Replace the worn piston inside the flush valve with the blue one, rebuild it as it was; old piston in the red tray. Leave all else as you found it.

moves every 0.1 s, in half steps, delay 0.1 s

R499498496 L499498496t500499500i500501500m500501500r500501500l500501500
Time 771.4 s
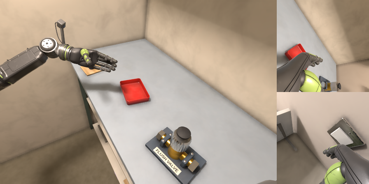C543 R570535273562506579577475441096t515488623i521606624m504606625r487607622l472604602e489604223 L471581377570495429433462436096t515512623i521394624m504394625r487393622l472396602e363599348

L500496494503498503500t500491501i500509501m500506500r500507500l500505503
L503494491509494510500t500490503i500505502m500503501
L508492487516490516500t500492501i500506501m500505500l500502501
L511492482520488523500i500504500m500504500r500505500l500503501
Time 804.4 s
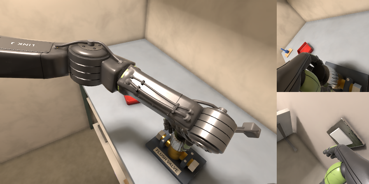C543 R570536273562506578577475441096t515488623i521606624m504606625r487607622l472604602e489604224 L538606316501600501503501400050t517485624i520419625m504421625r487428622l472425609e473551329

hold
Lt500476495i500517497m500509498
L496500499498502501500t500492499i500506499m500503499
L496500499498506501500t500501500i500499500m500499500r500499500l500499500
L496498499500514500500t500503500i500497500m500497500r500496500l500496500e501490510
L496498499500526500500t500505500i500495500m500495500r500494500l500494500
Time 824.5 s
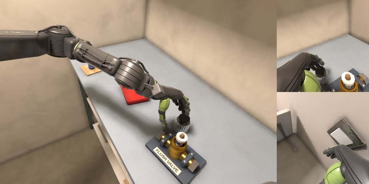C543 R570535273562506579577475441096t515488623i521606624m504606625r487607622l472604602e489604223 L535602331533590473417514447074t515497624i521409626m504409625r487409621l472407608e435562375

L475496481483466493500
L476496478483468493500
L476496478483468493500
L477496480483468493500
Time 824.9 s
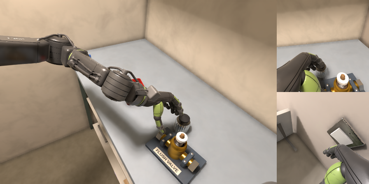C543 R570536273562506579577475441096t515488623i521606624m504606625r487607622l472604602e489604223 L530601326547583471436510424074t515497624i521409626m504409625r487409621l472407608e434570372

L477496480483468493500
L477498480483468493500e508526479
L477496480485470492500e510522478
L482496483488476495500
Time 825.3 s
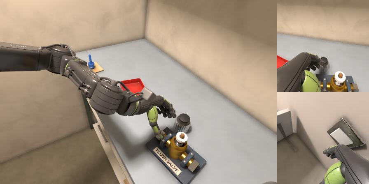C543 R570535273562506579577475441096t515488623i521606624m504606625r487607622l472604602e489604224 L526600323558577473454504411074t515497624i521409626m504409625r487409621l472407608e435575369

L488498489492484496500
L492498494497492497500
hold
hold
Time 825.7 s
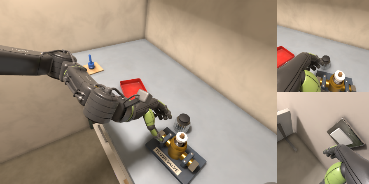C543 R570536273562506578577475441096t515488623i521606624m504606625r487607622l472604602e489604223 L524600321563574476464501407074t515497624i521409626m504409625r487409621l472407608e436579365

hold
hold
hold
L500500500
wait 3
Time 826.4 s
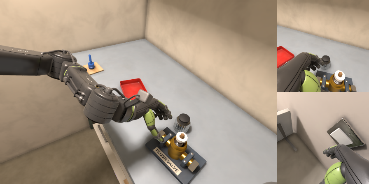C543 R570536273562506578577475441096t515488623i521606624m504606625r487607622l472604602e489604223 L525600321563574476464501407074t515497624i521409626m504409625r487409621l472407608e436579365

Lm500501500
Lt499503500i498496500m500513497r500507500l500502501
Lt500509500i496491499m501535482r501531490l502519503
Lt500513499i495489498m502541463r502548467l506545491
Lt500511499i496490498m502532454r502541450l507552465
Ll504531452
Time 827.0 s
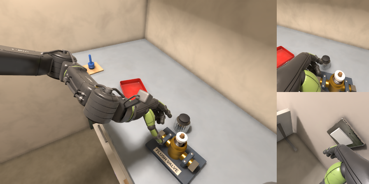C543 R570536273562506578577475441096t515488623i521606624m504606625r487607622l472604602e489604223 L525600321563574476464501407069t515506624i518400625m504443607r488441610l475429610e436579365

Lr501504480l501509464
Lt500501500l499497485
Lr500500498l501500497
L507504496t500489501i499511501r500499496l500500496
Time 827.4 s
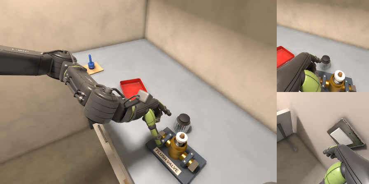C543 R570536273562506578577475441096t515488623i521606624m504606625r487607622l472604602e489604223 L525600321563574476464501407072t515512623i516394624m506457575r490461570l478461563e436579365

L524514488t500487502i499512502
L541518483t500486501i500514501l500500498
L550516478i500513500
L544510480500500500500i500511500
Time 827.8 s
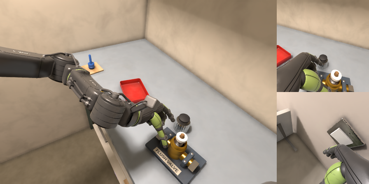C543 R570535273562506578577475441096t515488623i521606624m504606625r487607622l472604602e489604223 L530603319563574476464500407054t515501624i515407626m506457575r490460567l478461560e439580362

L529502487i500504500e526494481
L515496493t500498498i500505500
L504496499t500491499
Lt500497500i500505500m500500499r500500499l500500499
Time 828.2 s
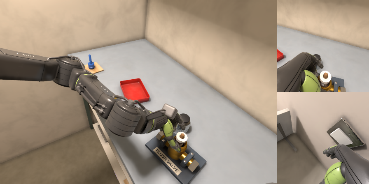C543 R570536273562506578577475441096t515488623i521606624m504606625r487607622l472604602e489604223 L538605316562574476464501407043t515495624i515418625m506457575r490460566l479461560e445580357

Lt501486499i502516498m500500497r500500497l500499498
Lt500498500i500502500m500500499r500500499l501500500
Lt500492500i500506500m500500498r500500499l501500499
Lt500494501i499502501m500500502r500500501l500500501
